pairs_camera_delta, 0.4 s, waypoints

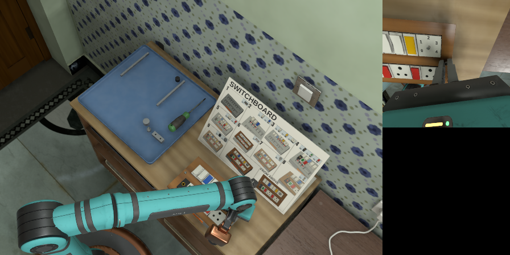R 142 295 1474, 0 47 88, 89 40 -21, 8. Camera 1500, 0 -47 -88

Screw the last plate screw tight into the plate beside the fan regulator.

position x=+1 y=+1 z=+0 rotation rx=-0.2 ry=+17.0 rz=+32.1 grip=-7
